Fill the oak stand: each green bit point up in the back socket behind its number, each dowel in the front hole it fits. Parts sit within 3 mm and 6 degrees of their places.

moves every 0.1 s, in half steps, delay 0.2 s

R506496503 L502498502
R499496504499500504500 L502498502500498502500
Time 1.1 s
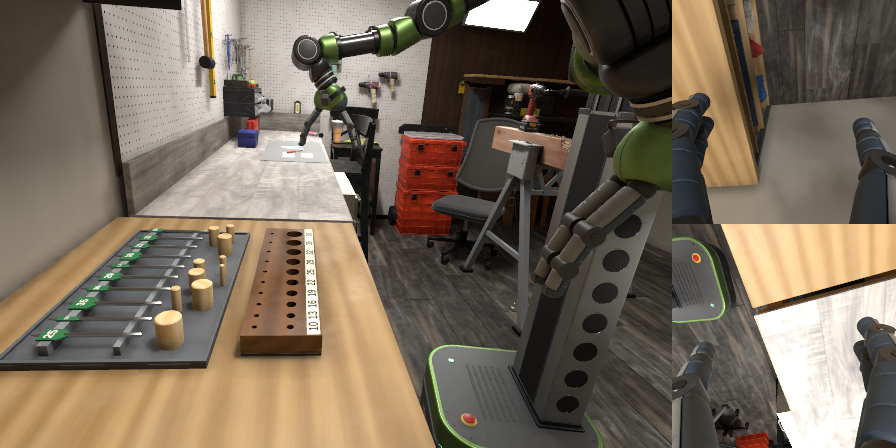C519 R497535520500600500400500509126t500425646i512574647m488574647e560451539 L568535324500600500600500491126t500575645i512426647m488426647e599478398

R489492506498502510500 L500502502497496504500
R472490512495504519500 L500506500495490507500
R456486519493508529500 L498514500492482511500
R445482528492510537500 L496522499490472515500
R441480537493512543500 L494528499489466518500
R450480549493512545500 L494532497489460520500
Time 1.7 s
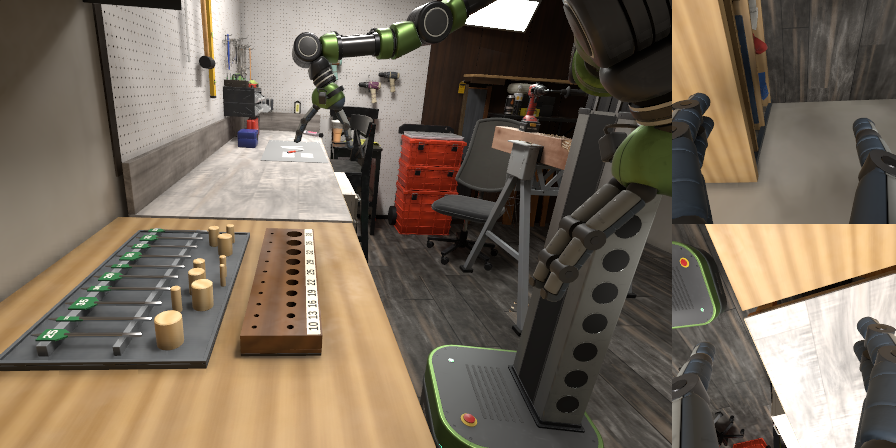C519 R493534521492600498401492511126t500425646i512574647m488574647e563455541 L568536324497600498600503495126t500575645i512426647m488426647e599479398

R464484563493514545500 L494530497488458522500
R490494577493516543500 L494528497488456522500
R518508588494518539500 L496522499488454522500
R550524593497518532500 L498518500489454520500
R574540593499518522500 L498514500491452519500
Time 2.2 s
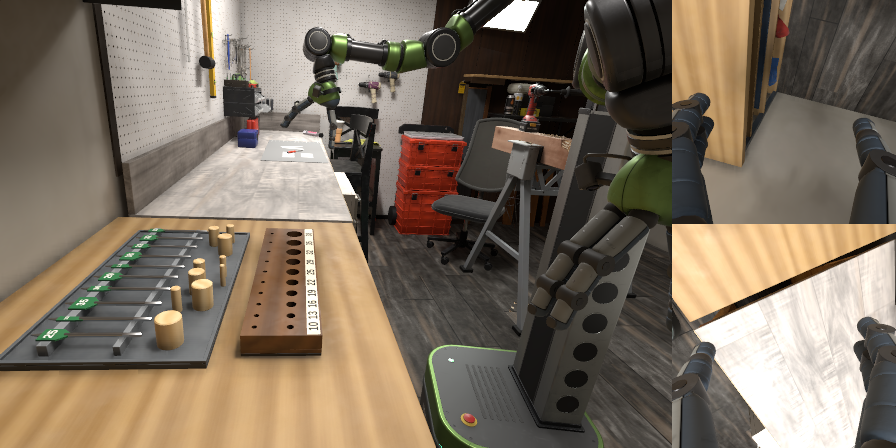C519 R483530531462593496409464521126t500425646i512574647m488574647e574470548 L565543323485598488596517521126t500575645i512426647m488426647e602481400

R594552586500516512500 L498510500493452519500
R603560577499516506500 L498508500493452517500
R609564566500514500500 L500506502495452517500
R614566559501512496500 L502502502495452515500
R617564553501512494500 L503498505495452515500
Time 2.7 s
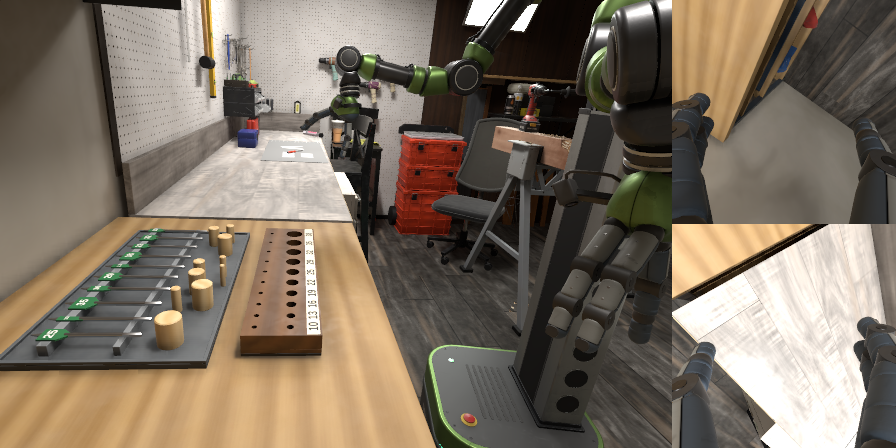C519 R496538549448586500419451532126t500425646i512574647m488574647e597487556 L564546322478594475581531550126t500575645i512426647m488426647e605483402

R620564550499512492500 L503496507497452516500
R623562544500512490500 L505496509499452516500
R626560538500512488500 L505494509502452514500
R628556533500510488500 L505492509502452512500
R629552529500510488500 L504492511502450512500
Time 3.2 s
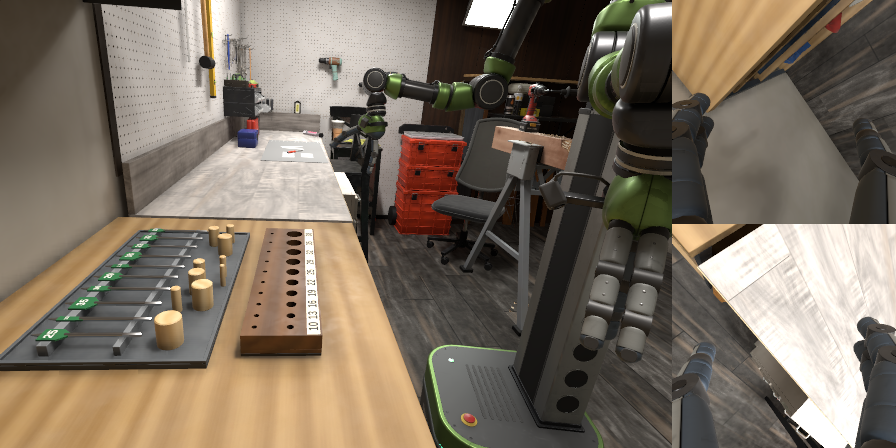C519 R520551559452588504420454539126t500425646i512574647m488574647e619495558 L564546322479591466556540573126t500575645i512426647m488426647e608485405

R628546524498510488500 L502488511504450513500
R622540522498510488500 L498484510504450513500
R605532515498510489500 L494480509506452511500
R581522511 L491476509507452509500
R554512507501506496500 L485472508509452509500
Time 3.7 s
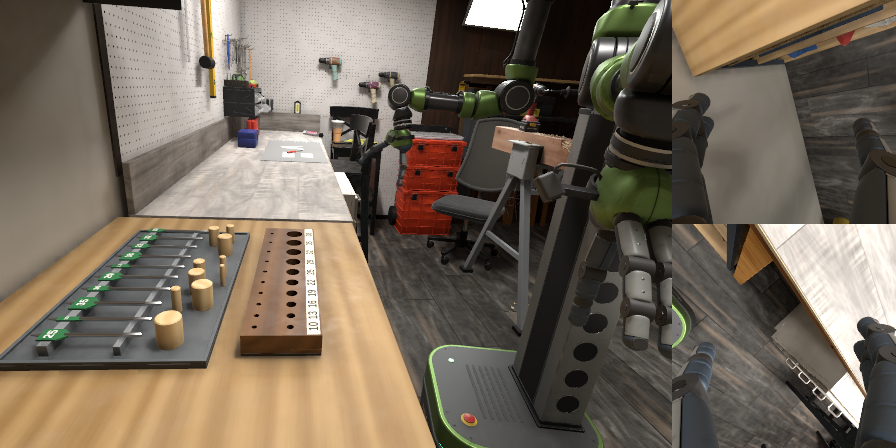C519 R545562564460591507419461545126t500425646i512574647m488574647e639498556 L565544324483590461524542587126t500575645i512426647m488426647e610487407

L477466504509450509500
L469458503511450510500
R504500503 L460450500511450508500
L451440500511452508500
L443432499511452506500
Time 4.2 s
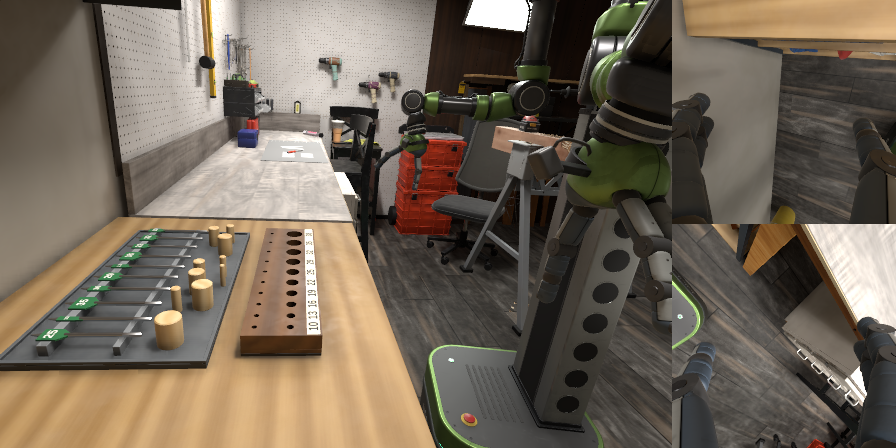C519 R556565566463593508420464548126t500425646i512574647m488574647e647497555 L561539325491592461490538592126t500575645i512426647m488426647e609486406

L439422498513452506500
L439418500513450506500
L443410503515450508500
L448406506513450508500
L456398507513452508500
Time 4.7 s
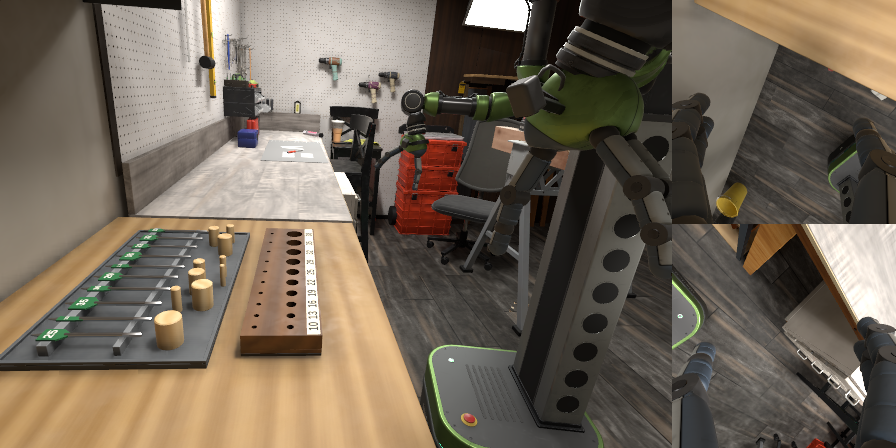C519 R556565566463593508420464548126t500425646i512574647m488574647e647497555 L550526324500595468457529586126t500575645i512426647m488426647e602481400

L466394509513452508500
L474394508513456510500
L480402509513460510500
L486422510511468508500
L492444509507478505500
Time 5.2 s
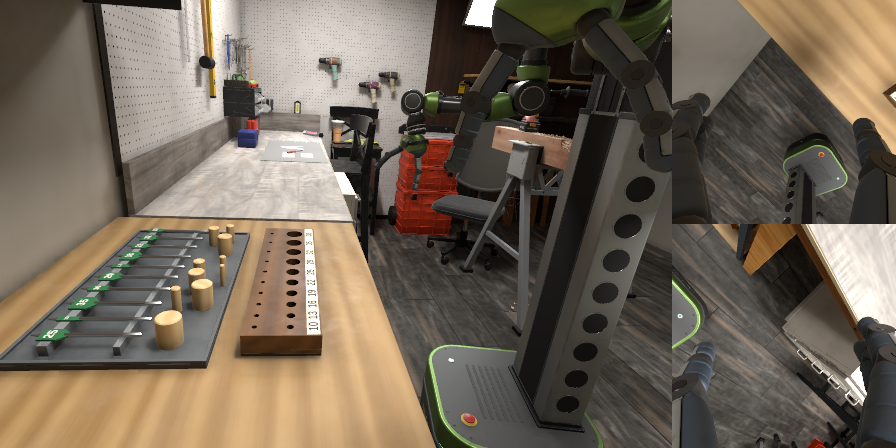C519 R556565566463593508420464548126t500425646i512574647m488574647e647497555 L541506326504597477429519568126t500575645i512426647m488426647e596475395

L497466508504486503500
L499482504502494502500
hold
hold
hold
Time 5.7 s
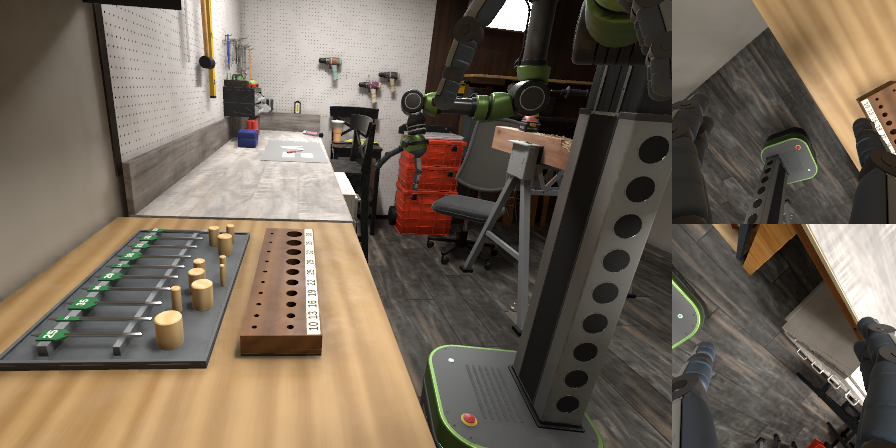C519 R556565566463593508420464548126t500425646i512574647m488574647e647497555 L538495327503598483419513557126t500575645i512426647m488426647e595472393

hold
hold
R504500503 L503496505
L505496505
hold
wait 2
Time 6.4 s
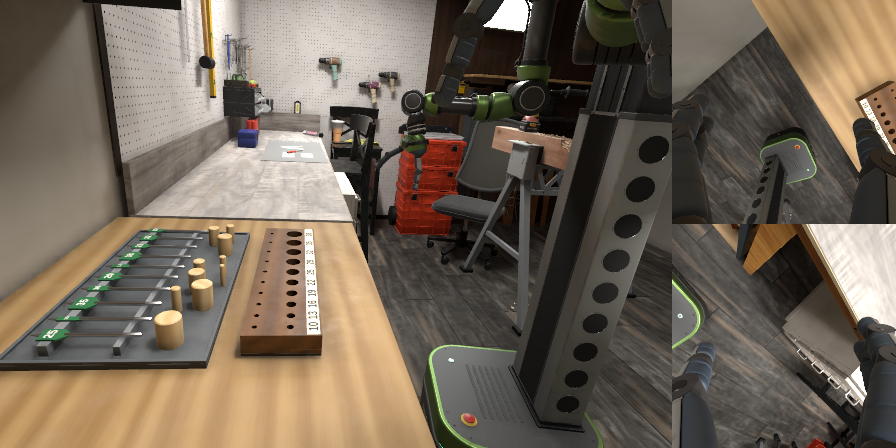C519 R556565566463593508420464548126t500425646i512574647m488574647e647497555 L539495327503599483419512557126t500575645i512426647m488426647e595472392

hold
R504502503 L502500502
R502510502e498510500 L502508502e498510500
R502522502e498522500 L504520503e498522500
R502534502e498538500 L504534503e498536500
R502546502e498548500 L504544503e500546500
R502558500e498554500 L502556502e500554502
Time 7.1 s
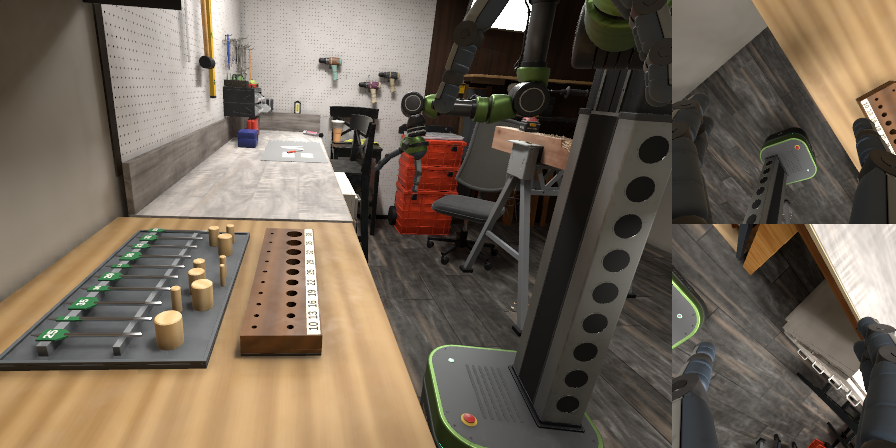C519 R557567566463593508420464548126t500425646i512574647m488574647e647499555 L539497327503599483419512557126t500575645i512426647m488426647e595474393

R502568500e498556500 L502564502e502558502
R502564500e498556500 L502562502e500558502
R502560502e498556500 L504558503e500556500
R502554502e498556500 L504554503e500554500
R502552502e498556500 L504550503e498554500
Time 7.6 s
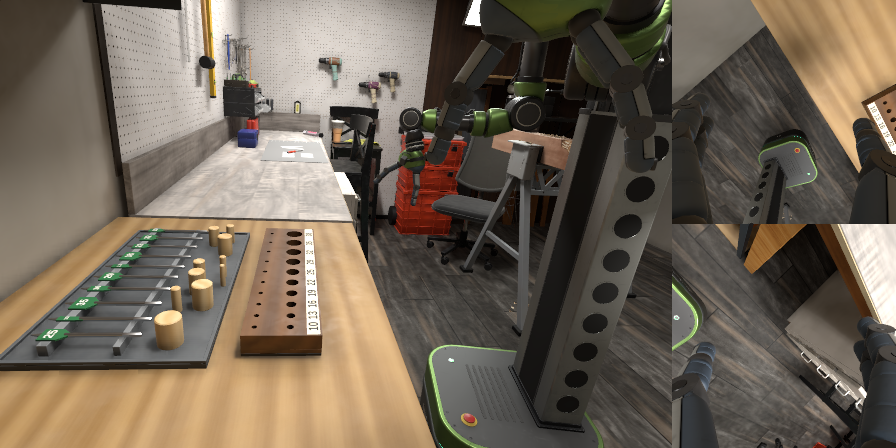C519 R557579566464593508420464548126t500425646i512574647m488574647e647509555 L539509327503599483419512557126t500575645i512426647m488426647e595484393

R502554502e498556500 L502552500e498554500
R502556502e498556500 L502552500e498554500
R502554502e498556500 L502552502e498554500
R502554502e498556500 L502554502e500554500
R502552500e498556500 L502550502e498554500
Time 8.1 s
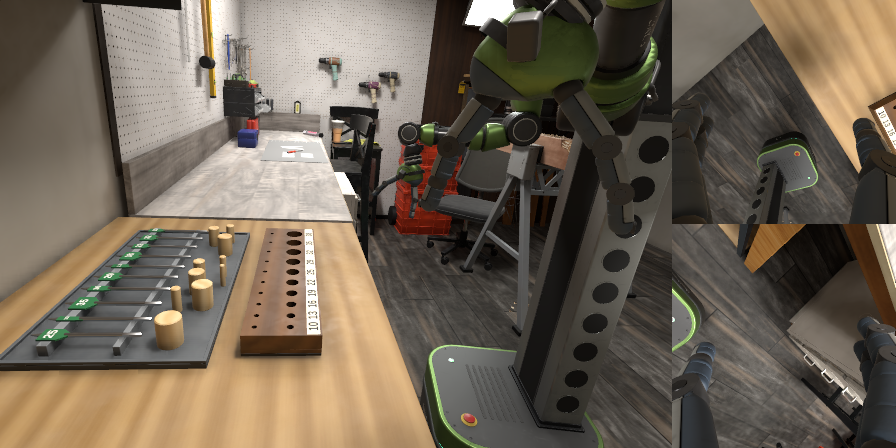C519 R557591566463593508420464548126t500425646i512574647m488574647e647520555 L539520327503599483419512557126t500575645i512426647m488426647e595496393

R502554500e498556500 L504552503e498554500
R502554500e498556500 L504552503e498554500
R502554502e498556500 L504552503e500554500
R502552502e498556500 L502552502e498554500
R502554502e498556500 L502552502e498554500
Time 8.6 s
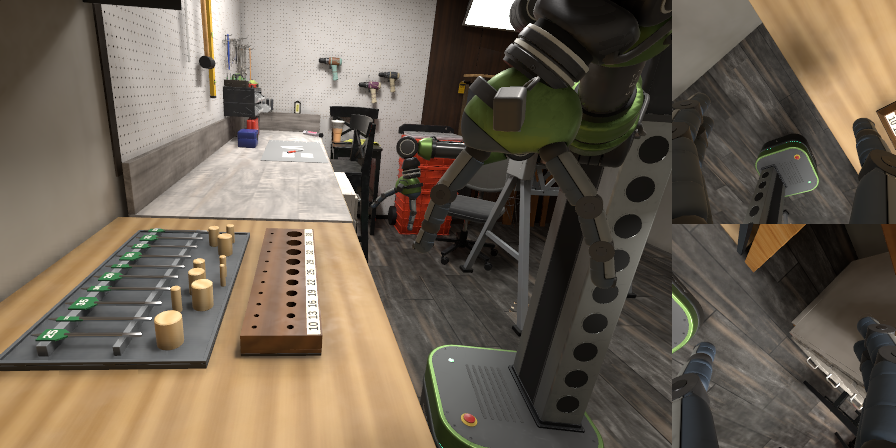C519 R557602566463593508420464548126t500425646i512574647m488574647e647531555 L539531327503599483419512557126t500575645i512426647m488426647e595507393

R502554500e498556500 L502554502e498554500
R502554500e498556500 L502552500e498554500
R502554500e498556500 L502552500e498554500
R502550502e500556500 L502546500e498554498
R502542502e500554500 L504538503e496550497
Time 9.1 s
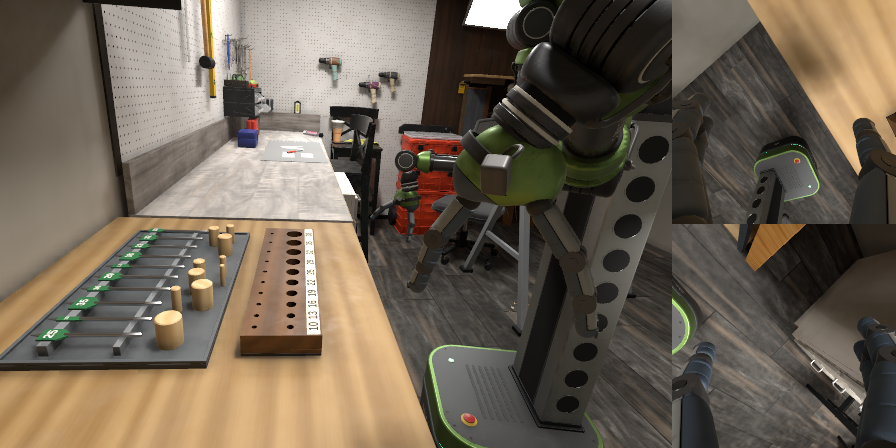C519 R557613566463593508420464548126t500425646i512574647m488574647e647543555 L539543327503599483419512557126t500575645i512426647m488426647e595518393

R502528502e500540500 L502526502e496536497
hold
hold
hold
L504500503
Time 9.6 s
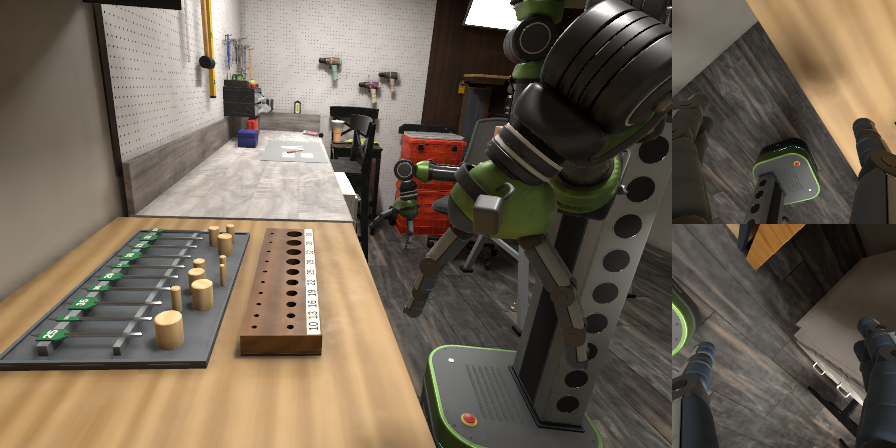C519 R557619566463593508420464548126t500425646i512574647m488574647e647552555 L539549327503599483419512557126t500575645i512426647m488426647e595527392

B501503496
B504511485
B508523470
B512535456
B516545443
B520552433
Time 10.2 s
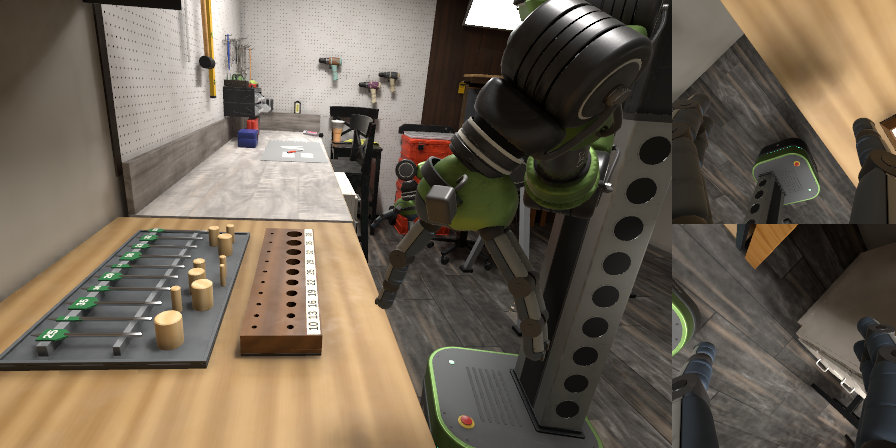C519 R558620566464593510423464553126t500425646i512574647m488574647e648552551 L527548329502598483422512561126t500575645i512426647m488426647e589527391

B522557426
B523559423
B523559423
B522557426
B520552432
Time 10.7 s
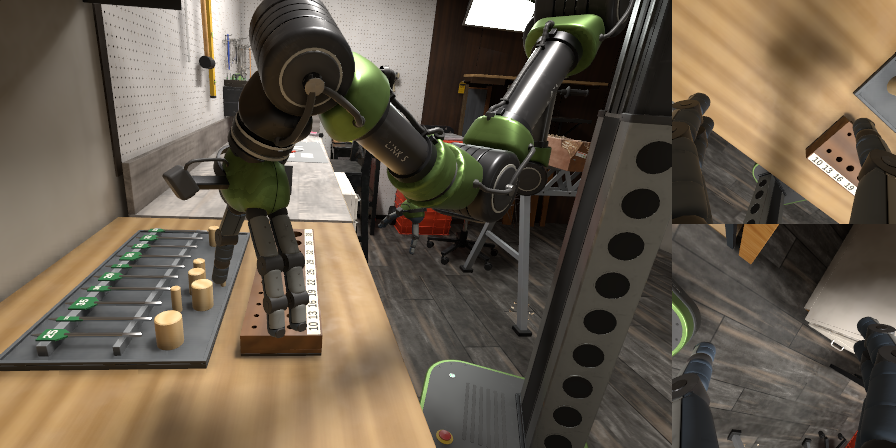C519 R563619562468593519438464570126t500425646i512574647m488574647e646552527 L474549339498599483439512579126t500575645i512426647m488426647e552527385

B517545441
B513536453
B509525467
B504513482
hold
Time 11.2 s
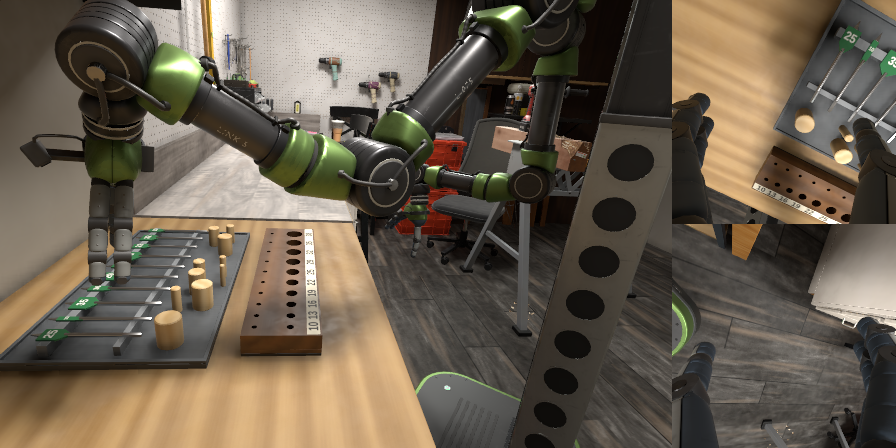C519 R565619558472593525454464581126t500425646i512574647m488574647e640552504 L432550359495599484457512590126t500575645i512426647m488426647e515527388

hold
hold
hold
hold
hold
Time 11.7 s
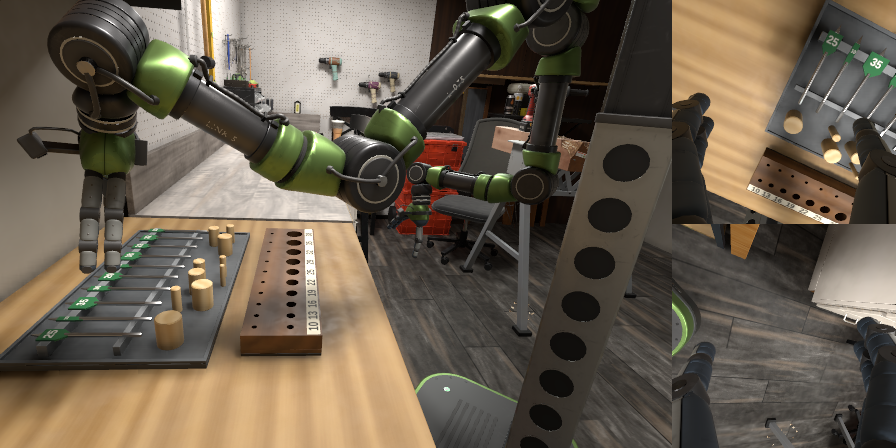C519 R567619558472593526456464582126t500425646i512574647m488574647e639552502 L430549362494599484459512590126t500575645i512426647m488426647e511527389

hold
R504500501
hold
hold
hold
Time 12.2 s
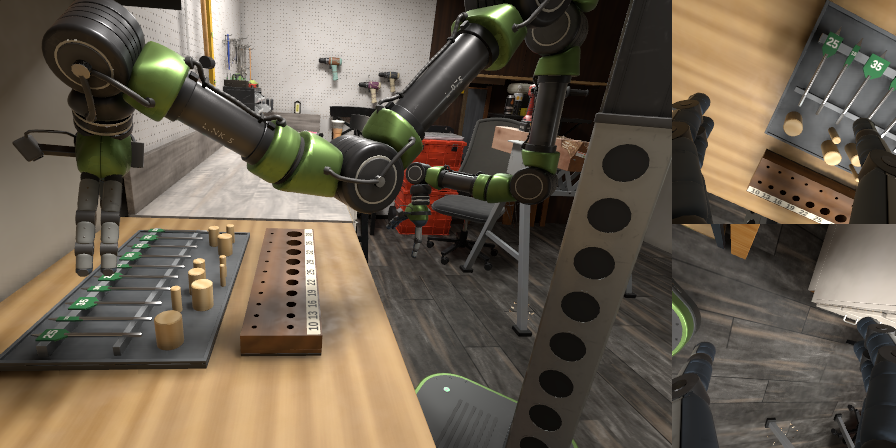C519 R566619558473593526456464582126t500425646i512574647m488574647e639552502 L429549361494599484459512590126t500575645i512426647m488426647e511527389

L506506503502498500500t500495500i500505500m500505500
L511512506t500488500i500512500m500512500
L517522509504496499500t500488500i500512500m500512500
L518528511504494499500t500489500i500511500m500511500
L522536514507492497500t500489500i500511500m500511500
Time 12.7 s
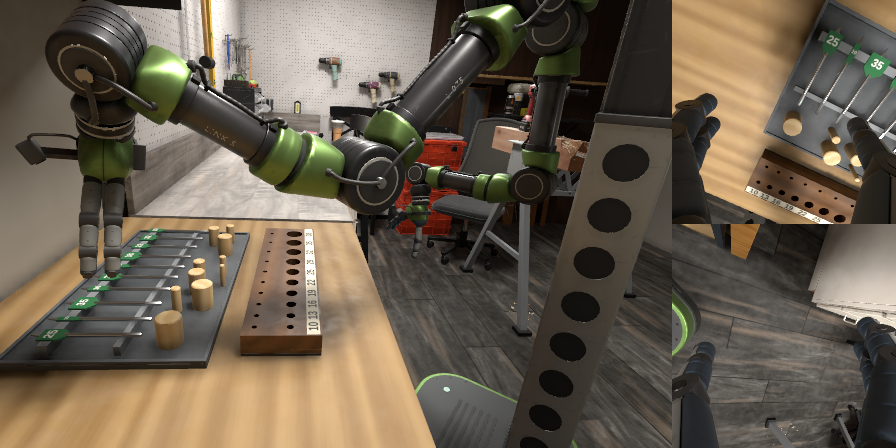C519 R566620557473593526456464582126t500425646i512574647m488574647e639552502 L430551362494599485458511590115t500567646i512435647m488435647e511528389

L524542514509490497500t500489500i500511500m500511500
L530548517511490498500t500489500i500511500m500511500
L532554517511490498500t500489500i500511500m500511500
L533558520511488498500t500489500i500511500m500511500
L533558520511488498500t500489500i500511500m500511500
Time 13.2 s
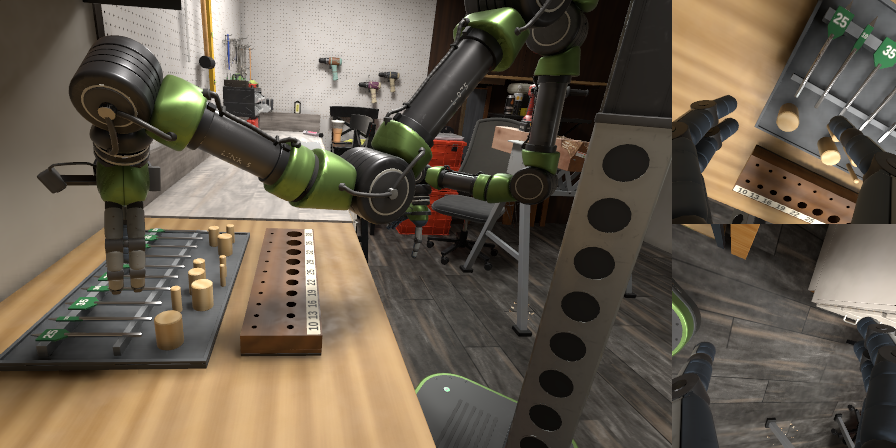C519 R566620558473593526456464582126t500425646i512574647m488574647e639552502 L434559365497599490453508588082t500550646i512451647m488451647e516532391

L531556519511488498500t500489500i500512500m500512500
L528550517511490498500t500499500i500501500m500501500
L524542516508492499500t500486497i500511498m500511498
L520536513506494499500t500496500i500504500m500504500
L515528510504496499500t500497500i500502500m500502500
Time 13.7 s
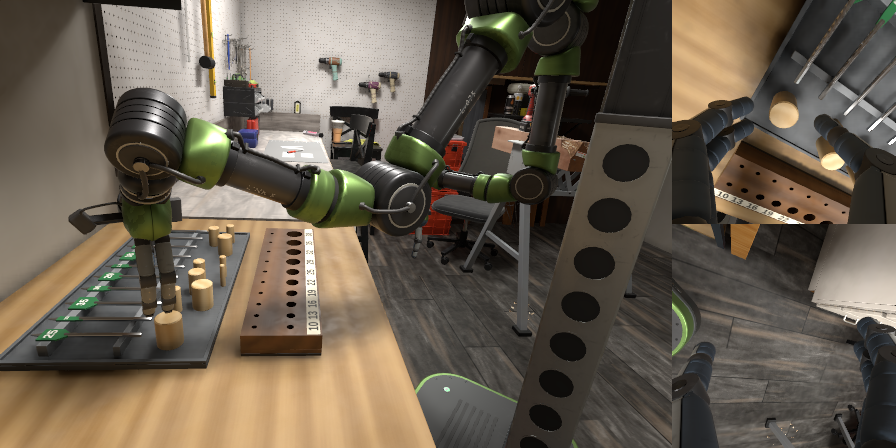C519 R566620558473593526456464582126t500425646i512574647m488574647e639552502 L440570368499600497447502585057t500538646i512464647m488464647e523537393

L511524506504496499500t500482495i500515497m500515497
Lt500499500i500501500m500501500
L506506501t500503501
L504500501
hold
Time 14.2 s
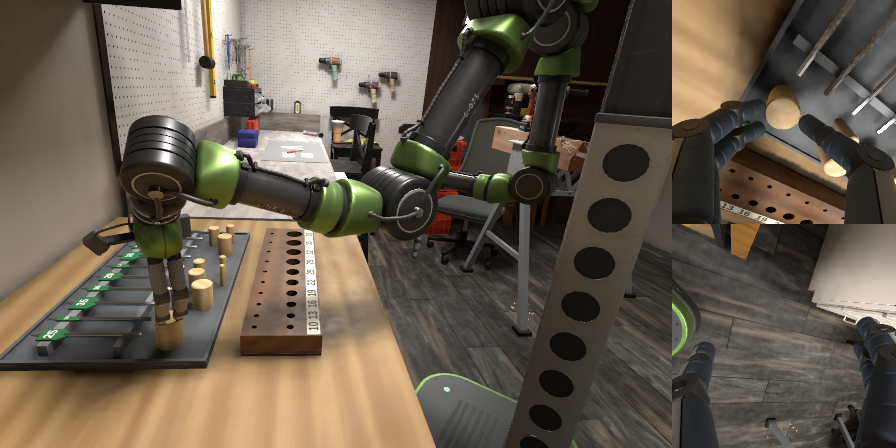C519 R566620558473593526456464582126t500425646i512574647m488574647e639552502 L442576370500600500444500583033t500525644i512474646m488474646e526540395

hold
hold
L502510500
L504522501
L504530501
L504526501
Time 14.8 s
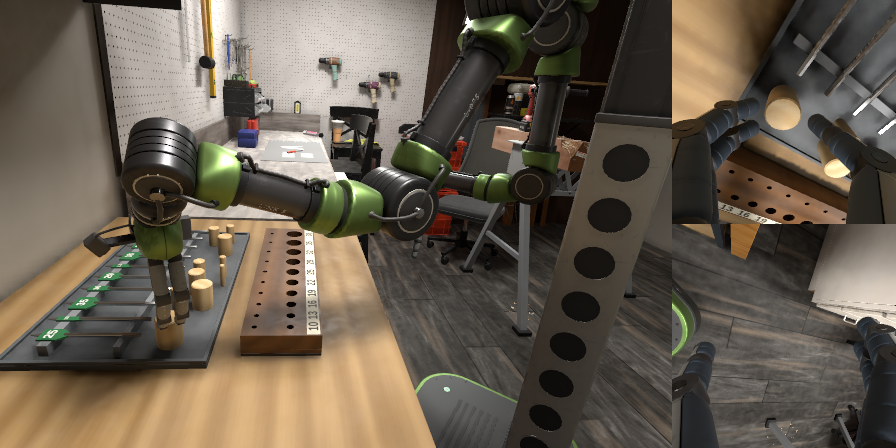C519 R566620558473593526456464582126t500425646i512574647m488574647e639552502 L442577370500600500444500583045t500531646i512470646m488470646e527540395

L504516501
hold
hold
hold
L502498500t500495500i500504500m500504500
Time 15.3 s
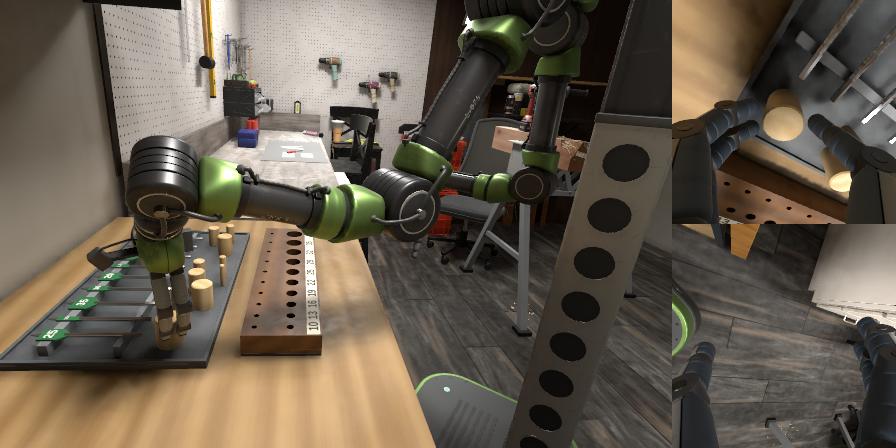C519 R566620558473593526456464582126t500425646i512574647m488574647e639552502 L443581370500600500444500583045t500531646i512470646m488470646e528540395

Li500505500m500505500
Lt500495500
Lt500495500i500505500m500505500
Lt500495500i500505500m500505500
Lt500499500
Lt500490497i500506498m500506498
Lt500472487i500520493m500520493
